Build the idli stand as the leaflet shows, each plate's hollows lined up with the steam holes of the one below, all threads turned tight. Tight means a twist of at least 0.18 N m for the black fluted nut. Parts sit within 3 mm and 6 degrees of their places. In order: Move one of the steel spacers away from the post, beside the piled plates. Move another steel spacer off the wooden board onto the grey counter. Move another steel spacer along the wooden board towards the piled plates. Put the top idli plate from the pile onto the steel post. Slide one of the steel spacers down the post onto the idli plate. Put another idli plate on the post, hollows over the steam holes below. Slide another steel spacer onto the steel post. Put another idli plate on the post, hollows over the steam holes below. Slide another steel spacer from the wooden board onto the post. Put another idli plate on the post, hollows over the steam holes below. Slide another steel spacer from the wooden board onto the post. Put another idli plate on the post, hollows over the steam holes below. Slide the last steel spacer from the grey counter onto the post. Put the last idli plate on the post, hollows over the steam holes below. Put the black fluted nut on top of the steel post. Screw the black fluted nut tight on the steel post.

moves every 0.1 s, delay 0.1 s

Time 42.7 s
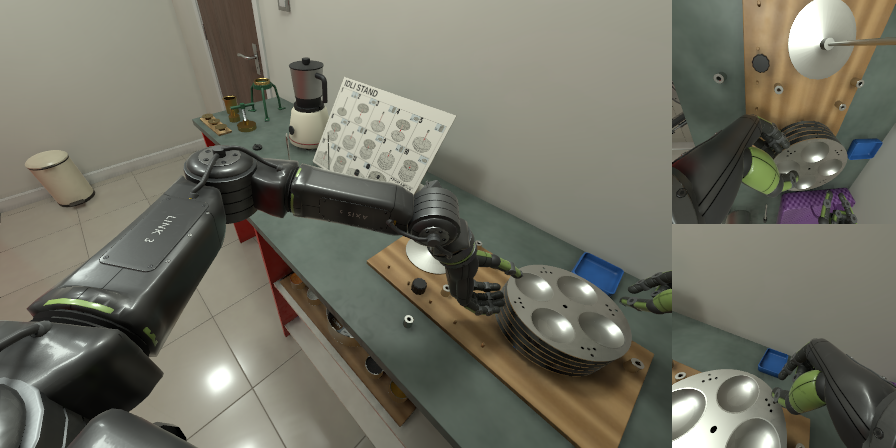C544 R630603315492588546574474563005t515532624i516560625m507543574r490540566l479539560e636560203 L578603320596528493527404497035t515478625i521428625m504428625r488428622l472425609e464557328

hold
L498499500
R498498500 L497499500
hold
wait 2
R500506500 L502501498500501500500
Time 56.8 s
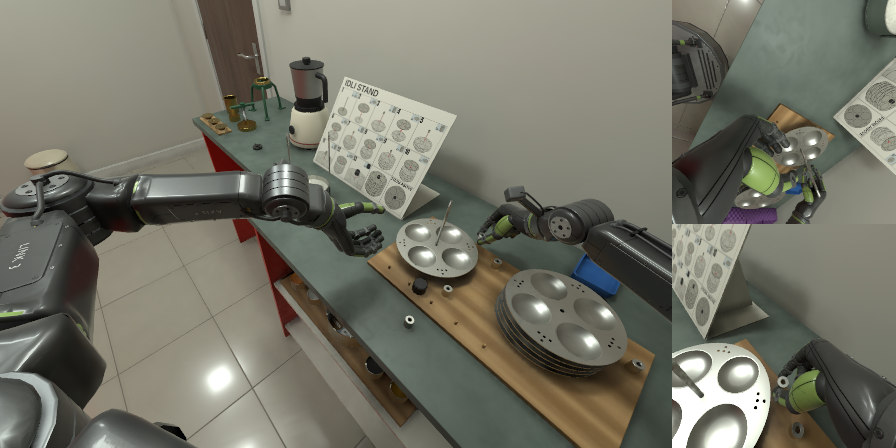C544 R590617366462591515536499593004t515533624i516560625m507544567r490540560l479540554e620570260 L524596350589517543516402507035t515478624i521428625m504428625r488428622l473425609e413561316

R476460492500505500500t502510497i502490497m500500497r500501498l500501498e502481503
R475459492500505500500t502511497i502489497m500501498r500501498l500501498
R475460491500505500500m500501498
R476462491500505501500t501511497r500501499
R479466493499504501500r500502499
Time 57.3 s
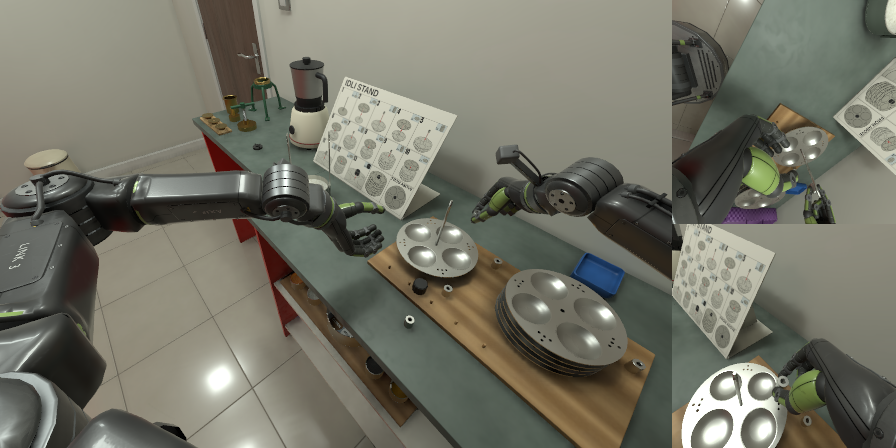C544 R577596361464591519544498590004t515534624i516560626m507545563r490542556l478542551e620561262 L524595351589517543516402507035t515478624i521428625m504428625r488428622l473425609e414561316

R483472494499503500500
R487479495
R491486496500501500500
R496492497
hold
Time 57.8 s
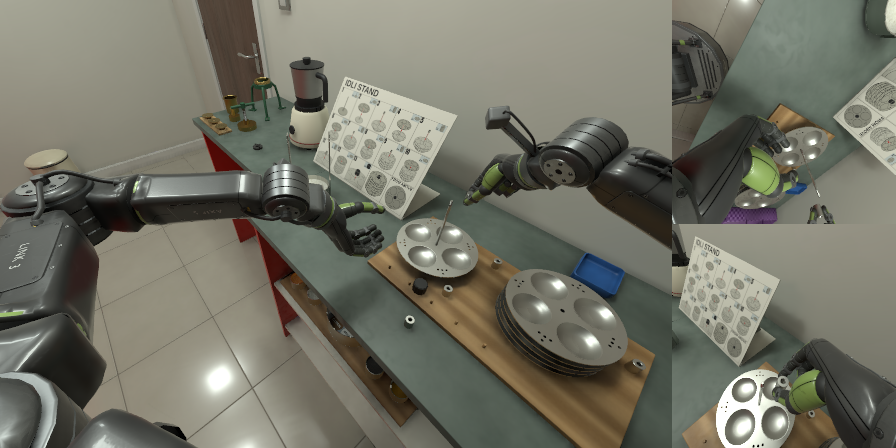C544 R570585359465591520548499587004t515534624i516560626m507545563r490543556l478542551e618556264 L524595351589517543516402507035t515478624i521428625m504428625r488428622l473425609e414561316

hold
hold
hold
R492499503e494498507
R484500507e490496511
R483503507
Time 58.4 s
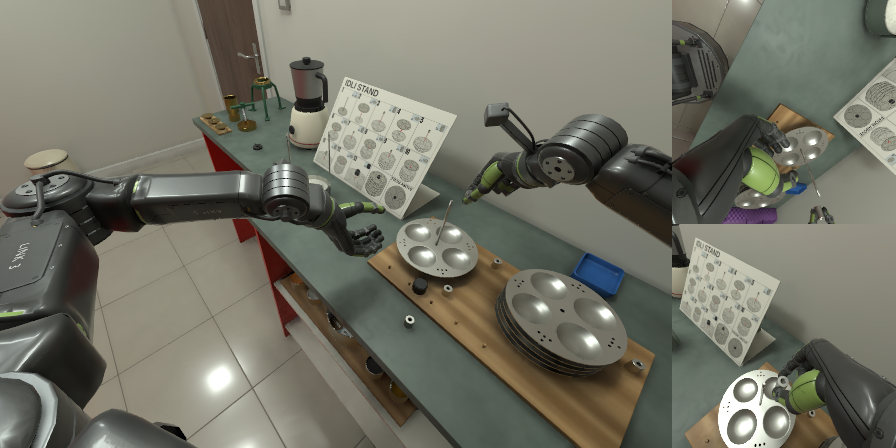C544 R569585360465591520549499587004t515534624i516560626m507545563r490543556l478542551e617556265 L524595351589517543516402507035t515478624i521428625m504428625r488428622l473425609e414561316

R488507505
R494509502
R499508499 L501499498
hold
hold
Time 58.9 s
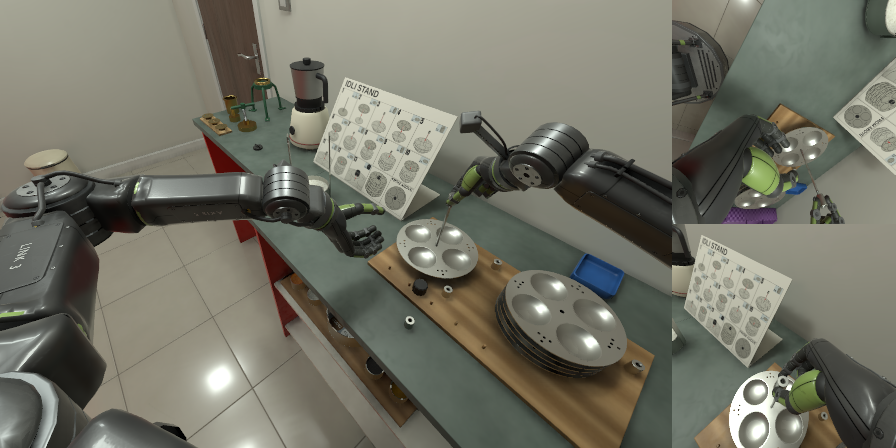C544 R564589362465591520549499587004t515534624i516560626m507545563r490543556l478542551e614557269 L524596350589517543516402507035t515478624i521428625m504428625r488428622l473425609e414561316

R500499499
hold
R500500499
R500506499t502511497i501489496
R500514499
R500522498
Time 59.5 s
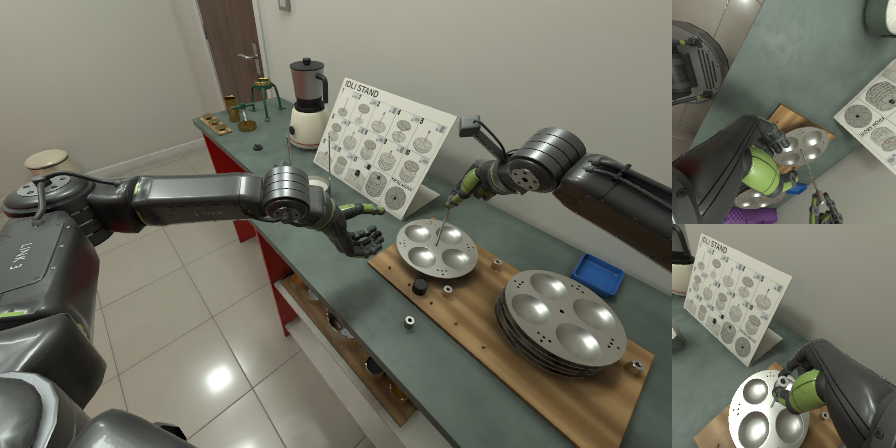C544 R564592362465591520548499587004t515533624i516560625m507545563r490543556l478542551e614559269 L524596350589517543516402507035t515478624i521428625m504428625r488428622l473425609e414561316

R500527498
R500529499
R501530499
R500530498e498513500
R500529498e498511500
